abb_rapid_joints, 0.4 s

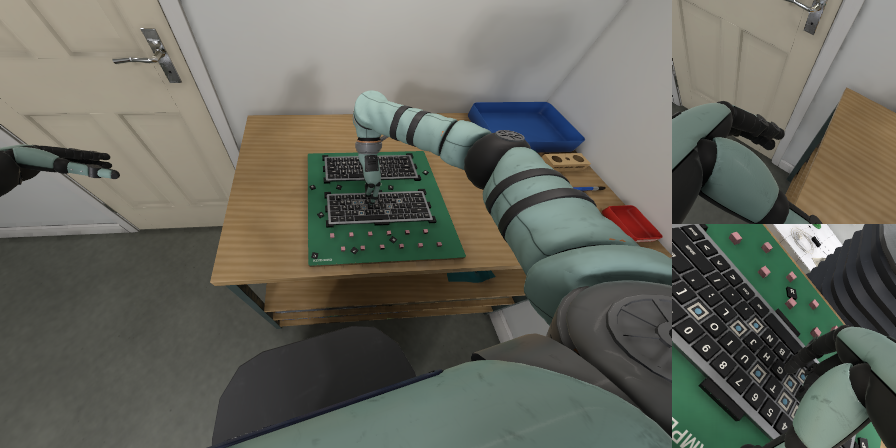R joints 73 42 -68 59 147 -129 -93, 517 -235 860, 12 -2 -99, -98 16 -12, 47, tips 13 -1 102, 12 80 103, 5 37 62. L joints 34 94 -15 131 91 -60 135, 465 241 1102, 27 -78 -57, -79 -52 33, 81, tips 13 10 103, 18 -89 104, 3 -89 105. Torso joints 248. Camera 127 -19 1360, 51 -16 -84, -26 -97 3
T_ROB_R: MoveAbsJ [73.5,42.2,-68.3,59.2,146.6,-128.7,-93.3], vmax, fine, tool0;
T_ROB_R: g_MoveTo 46.8;
T_ROB_R: Set_thumb [12.5,-1.3,102.2];
T_ROB_R: Set_index [12.5,79.6,103.2];
T_ROB_R: Set_middle [5.2,36.7,62.3];
T_ROB_L: MoveAbsJ [33.9,94.2,-14.8,131.4,91.3,-59.5,134.5], vmax, fine, tool0;
T_ROB_L: g_MoveTo 80.6;
T_ROB_L: Set_thumb [12.7,10.3,103.3];
T_ROB_L: Set_index [17.8,-89.0,104.3];
T_ROB_L: Set_middle [3.4,-89.5,105.3];
Set_torso [247.8];

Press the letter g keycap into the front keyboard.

T_ROB_R: MoveAbsJ [72.3,40.2,-67.7,56.1,144.1,-127.9,-95.7], vmax, fine, tool0;
T_ROB_R: Set_thumb [12.6,-1.4,102.2];
T_ROB_R: Set_index [12.6,79.6,103.6];
T_ROB_R: Set_middle [5.3,36.8,61.8];
T_ROB_L: MoveAbsJ [34.3,93.8,-15.2,131.2,91.3,-59.9,134.5], vmax, fine, tool0;
